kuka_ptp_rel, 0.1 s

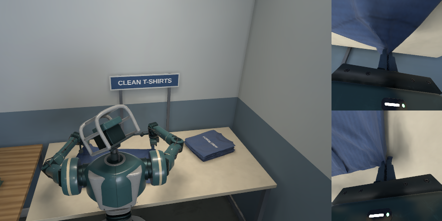R joints 77 33 -80 58 -101 86 -63, 596 -275 870, 1 0 -100, 100 -5 1, 3. L joints 59 31 -52 69 46 -59 19, 697 230 899, 63 -12 -76, 18 98 0, 2. Torso joints 385. Base. Camera -985 -22 2045, 87 -19 -46, -19 -98 3

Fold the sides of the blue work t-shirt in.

R: GRIP(2.8)
L: PTP_REL {A1 0.00, A2 0.06, A3 0.02, A4 0.15, A5 0.00, A6 -0.09, A7 0.06}
L: GRIP(0.9)
